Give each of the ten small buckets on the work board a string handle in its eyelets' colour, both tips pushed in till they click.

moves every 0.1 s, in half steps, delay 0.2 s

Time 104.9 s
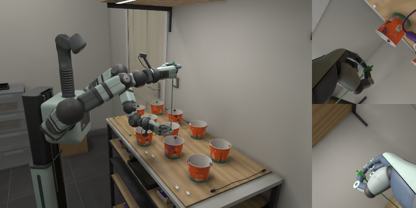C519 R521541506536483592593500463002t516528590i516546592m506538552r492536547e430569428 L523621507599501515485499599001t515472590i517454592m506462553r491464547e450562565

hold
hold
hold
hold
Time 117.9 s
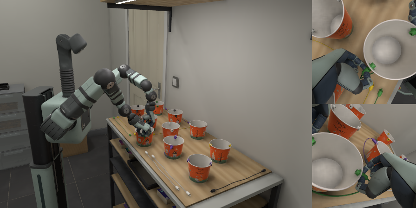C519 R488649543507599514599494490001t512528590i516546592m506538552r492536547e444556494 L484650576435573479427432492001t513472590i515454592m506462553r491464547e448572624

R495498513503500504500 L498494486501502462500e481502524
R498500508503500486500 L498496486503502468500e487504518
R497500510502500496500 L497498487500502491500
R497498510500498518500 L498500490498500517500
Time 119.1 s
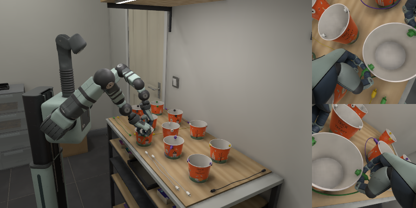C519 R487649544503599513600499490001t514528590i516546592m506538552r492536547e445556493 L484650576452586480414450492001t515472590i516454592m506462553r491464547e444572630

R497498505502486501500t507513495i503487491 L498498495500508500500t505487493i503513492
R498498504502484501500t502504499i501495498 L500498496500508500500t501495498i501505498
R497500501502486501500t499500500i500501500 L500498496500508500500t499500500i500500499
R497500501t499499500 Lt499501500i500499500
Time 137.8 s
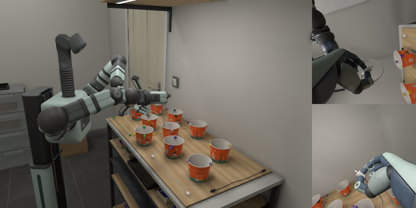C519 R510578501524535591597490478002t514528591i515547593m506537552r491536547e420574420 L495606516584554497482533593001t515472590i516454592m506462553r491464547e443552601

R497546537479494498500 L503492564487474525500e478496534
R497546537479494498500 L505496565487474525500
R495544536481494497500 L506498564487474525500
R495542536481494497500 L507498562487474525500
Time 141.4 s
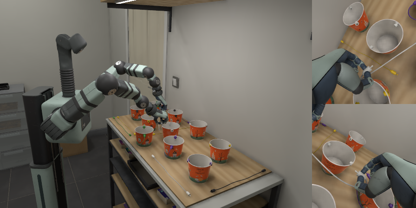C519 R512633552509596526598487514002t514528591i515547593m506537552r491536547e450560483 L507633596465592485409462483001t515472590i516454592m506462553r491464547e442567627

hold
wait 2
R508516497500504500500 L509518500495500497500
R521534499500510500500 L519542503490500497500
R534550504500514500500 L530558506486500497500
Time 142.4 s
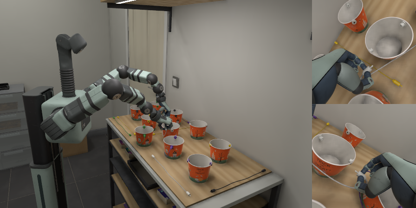C519 R518642553512596524599487506002t514528591i515547593m506537552r491536547e454566489 L513644596466591477408463487001t515472590i516454592m506462553r491464547e446574629

R530514506 L533512496
R517506506 L518504496
hold
hold
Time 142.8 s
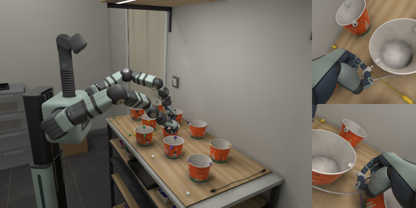C519 R528649555513596524599486504002t514528591i515547593m506537552r491536547e457574494 L523650597467591475408463487001t515472590i516454592m506462553r491464547e452578624

hold
hold
hold
R498498495
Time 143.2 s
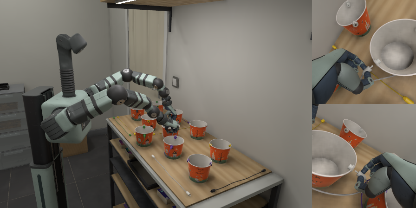C519 R528649556513596524599486504002t514528591i515547593m506537552r491536547e457574495 L523650597467591475408463487001t515472590i516454592m506462553r491464547e452578623

R497498492
L497498496
hold
hold
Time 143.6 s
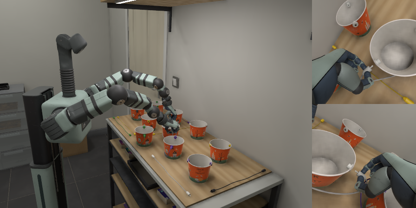C519 R528649555513596524599486504002t514528591i515547593m506537552r491536547e457574494 L523651597467591475408463487001t515472590i516454592m506462553r491464547e452578623

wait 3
R496498504502502501500 L496496496500498500500e504510500
R496498509 L496496491
R497498510500502500500 L496496491
R496498507 L496498489
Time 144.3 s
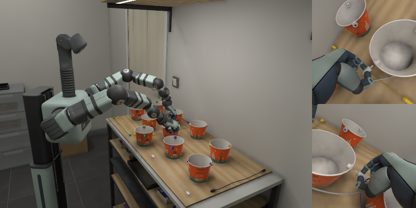C519 R528649555513596524599486504002t514528591i515547593m506537552r491536547e457574495 L523651596467591475408463487001t515472590i516454592m506462553r491464547e453579624

R496498507 L497498487498500499500t500484492
R496498509 L498498486
hold
hold
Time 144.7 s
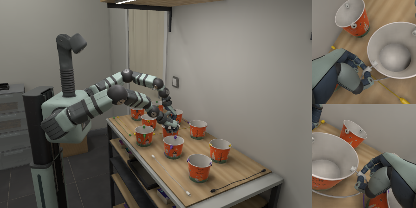C519 R528648557513596524599486502002t514528591i515547593m506537552r491536547e457575497 L523650595467591475408463486001t515472590i516454592m506462553r491464547e453579623

hold
hold
hold
hold
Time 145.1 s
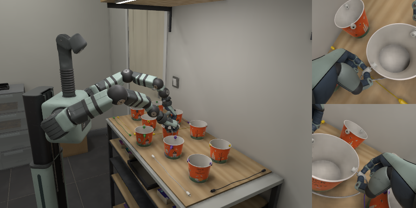C519 R528648558513596524599486502002t514528591i515547593m506537552r491536547e457575497 L523650594467591474408463486001t513472590i515454592m506462553r491464547e453579623

R497500505499496515500 L497498492503500486500
R499500506499494524500 L497498492503500477500
R496498507502492505500 L497496492501502494500
R494500508505492480500 L500498491497502519500
R496500504507494468500e505502482 L502500487497502532500
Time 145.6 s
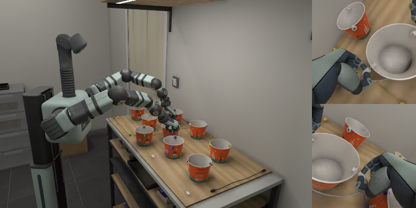C519 R528649558506597523600493503002t514528591i515547593m506537552r491536547e457576498 L523651594473593475406469486001t513472590i515454592m506462553r491464547e451579627

R496500504506496470500 L500500487496500530500
R495500506501498494500 L499498488499500506500
R493498510497500519500 L496496491503500481500
R495498511497500532500 L494494495504500466500t506485492i504517486
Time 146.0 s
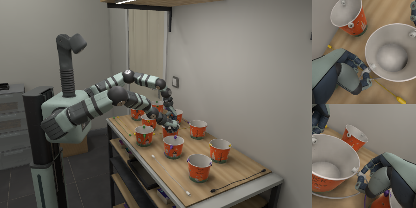C519 R529649558518595526598480507001t514528591i515547593m506537552r491536547e458576495 L523651593461588474411457487001t511472590i515454592m506462553r491464547e456580618

R494498508498498530500 L495494493503502468500
R496498504500498509500 L498496490500502491500
R495498502504498484500t504516491i504483486 L501498489498500517500
R495498502503500481500 L502498487497500519500
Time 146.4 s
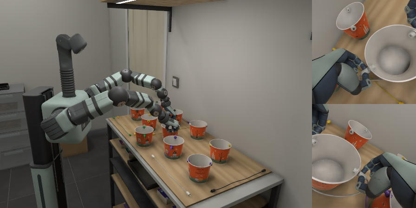C519 R528649559504597525600495507001t513529590i515547593m506537552r491536547e458577497 L523651593475594476405471486001t510472590i516454592m506462553r491464547e451579626

R495498502502500492500 Lt507484493
hold
hold
R494498508
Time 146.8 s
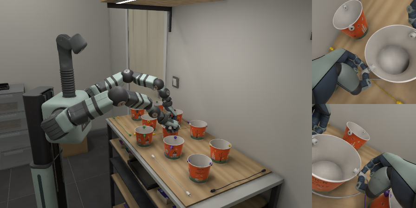C519 R529649558511596526599487507001t513529590i515547592m506537552r491536547e458576496 L524651592467591474408463486001t510472590i516454592m506462553r491464547e454579622

hold
hold
R495498506503498486500 L497498492504496515500
R492498507504498470500 L496500494507492530500
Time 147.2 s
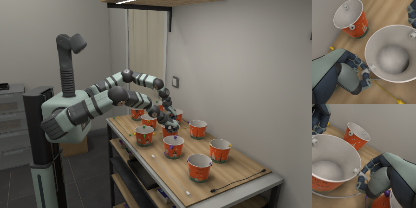C519 R528649559511596526599487507001t513528590i515547592m506537552r491536547e458576496 L523651593467591474408463486001t510472590i516454592m506462553r491464547e453579622

R493500505505500464500 L497500492510490538500t508484492
R494498504505500469500 L496500489510492534500
R496498504502498492500 L496498489507494508500
R496498507500498518500 L496496491505498480500
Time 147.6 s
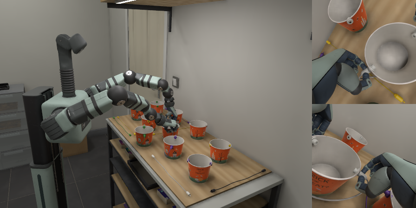C519 R529649559527592527595470507001t513528590i516547592m506537552r491536547e458575496 L523651593452584475417448480001t511472590i516454592m506462553r491464547e460580609

R495498511497500532500 L494496495504500466500
R495498511495500536500 L495494493505500462500
R496498507495498536500t505516492 L498496490505500462500
R496500503497498532500 L499496488503502468500
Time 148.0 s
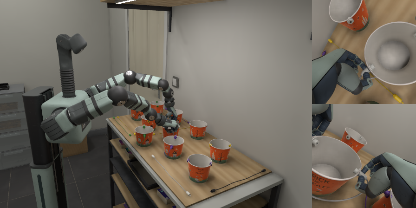C519 R529649559521594527597476507001t513528590i516547592m506537552r491536547e458575496 L523651593458588478415454475001t513472590i516454592m506462553r491464547e458579613

R495500502500500509500 L498498490500502491500
R494498504504500484500 L499498493499500515500
R494498504503498481500 L500498491498500517500
L498498490498500508500
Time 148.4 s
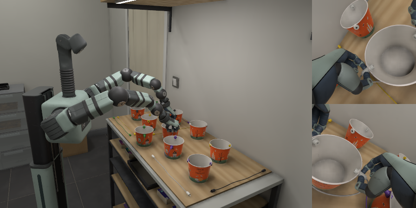C519 R528649560504597524600495507001t514528590i516547592m506537552r491536547e458577498 L523650593475595480408471474001t513472590i516454592m506462553r491464547e453578622

R495498506
hold
hold
hold
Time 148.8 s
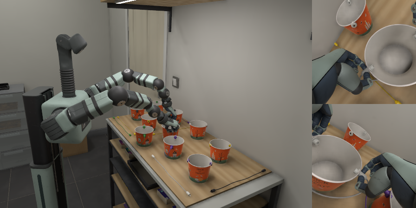C519 R528649559511596525599486508001t514528590i516547592m506537552r491536547e458576497 L523650592468592479411463474001t513472590i516454592m506462553r491464547e455578619

R496498504500500513500 L498498490503502486500
R496498507499500524500 L498498490504502475500
R494498508501500507500 L497498492499500493500t507484493i504516487
R493500510503498481500 L500500491497500519500
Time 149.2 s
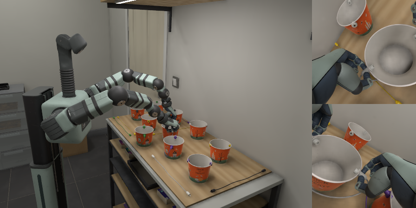C519 R528649559508597525599490507001t514528591i516546592m506537552r491536547e458576497 L523650592471594480409466474001t513472590i516454592m506462553r491464547e454577620

R492500507505498467500e503500490 L502500487497502532500
R493500505505498469500e503504495 L501500485495502531500
R494498508502500492500 L498500486498502508500
R494498513500500518500 L496498489502500483500
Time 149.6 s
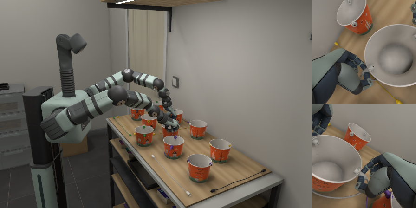C519 R528649560515596525598483507001t514528590i516546592m506537552r491536547e458576496 L523650593465591479412460474001t513472590i516454592m506462553r491464547e456578616

L495496493501500480500
R491498513500498509500
R494500508501498503500
hold
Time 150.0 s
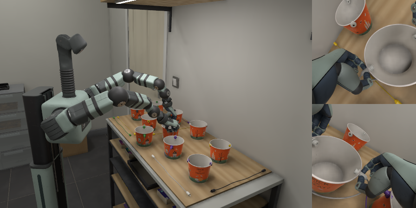C519 R529649559513596525599485507001t513528591i516546592m506537552r491536547e458577496 L523650592466592479411462474001t513472590i516454592m506462553r491464547e455578618

hold
L497498487
hold
R493498510502496501500 L498498490501506498500
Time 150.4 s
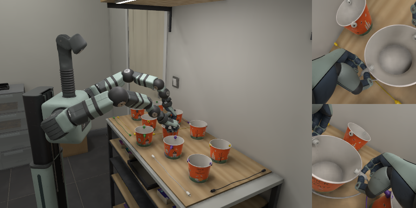C519 R529649560512596525599486507001t513528591i516546592m506537552r491536547e458577496 L523650592467592479411463474001t513472590i516454592m506462553r491464547e455578618

R493498505502494501500i504484488 L499498493501512498500i504515488
R495498502500492500500t503508497i502492495 L500498496500516500500t504492497i502508495
R496498500500492500500t499500500i501500500 L501498498500516500500t499500500i500501500
Rt499499500i499501500 L499498497500512500500t499501500i499499500
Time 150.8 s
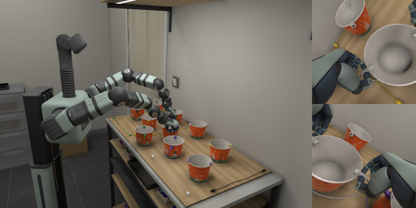C519 R528649560511596526599487509001t513528591i515546592m506537552r491536547e458577496 L523650592467592481410463478001t513472590i516454592m506462553r491464547e455578618

R496500500t499499500
Rt500499500i499501500 Lt500501500i499499500
Rt500498500i500501500 L498498499i500498500
R497498496t500494500i499506500m500500501r500500501 Lt500505500i499494499m500500501r500500501
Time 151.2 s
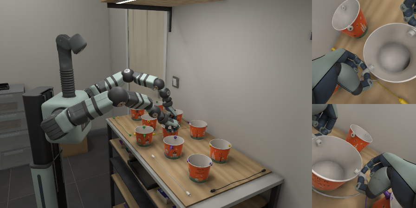C519 R528648560510596526598486512003t513527591i516548592m506537552r491536547e458576495 L523650592465592483408463485003t513474591i516453592m506462553r491464547e455578618

R497496496t501491501i499512499m500499505r500499504 Lt501510501i499489499m500501504r500501504
R498486495t501494500i499509499m500499507 L502484501t501508500i499491499m500502506
R496470489t501498499i500504499m500499506r500499504 L504466504t501502499i499495500m500501506r500501505
R496458482t501502499m500500505r501499504 L501450512t501497499m500500505r500501504
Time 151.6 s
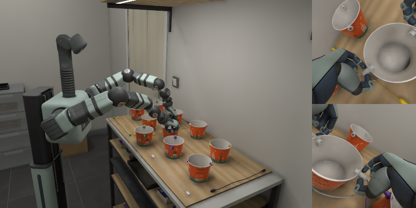C519 R528649560510596526598487512009t513523591i515552592m506537553r491536548e458576495 L523650593465592483408463485009t513477591i515449592m506462553r491464548e455578618

R497454479r501499504 L495444520r500501504
R501458476 L489442521m500499502
R504460475 L487446522
R503472481 L487462516
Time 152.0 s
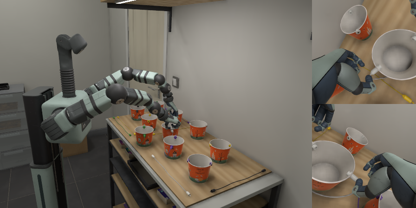C519 R528641557510596526598487512014t514520590i514558591m506536561r492534554e456572492 L524641595466592483408463485015t514480590i514442591m506464561r492466554e454574617

R498486490
R497496496
hold
Lt500501500i500499500
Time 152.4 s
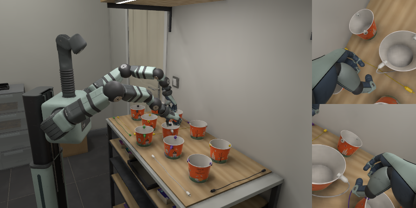C519 R529636553510596526598487512014t514521590i514558591m506536562r492534555e455569489 L522634599466592483408463485014t514479590i514442591m506463562r491466555e451570617

L508498493500504496500
L526498488498508490500
L547500481497512483500
L564502474496516478500
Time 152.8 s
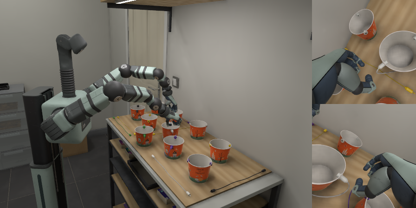C519 R529636553510596526598487512014t514521590i514558591m506536562r492534555e455568489 L523634598466593483408464486015t514480590i514441591m506463562r491466555e451570617

L573504470495520475500
L577504472493520474500
L574502472493520474500
L572502473493520474500
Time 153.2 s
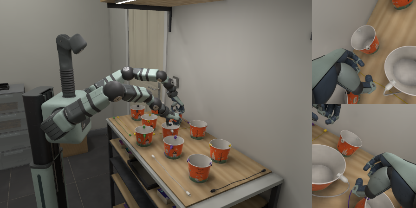C519 R529636553510596526598487512014t514521590i514558591m506536562r492534555e455569489 L537635594478596483403477498015t514480590i514441591m506463562r491466555e456574613

L562502475494518477500
L548502480496514480500
L529500488497508487500
L510500494
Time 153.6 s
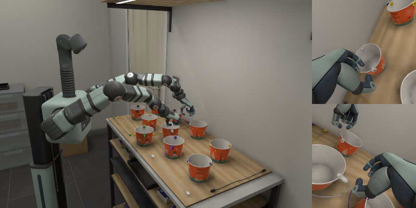C519 R529636554510596526598487512014t514521590i514558591m506536562r492534555e455568489 L553636589492598481401494512015t514480590i514441591m506463562r491466555e462582606

hold
L494498499
hold
hold
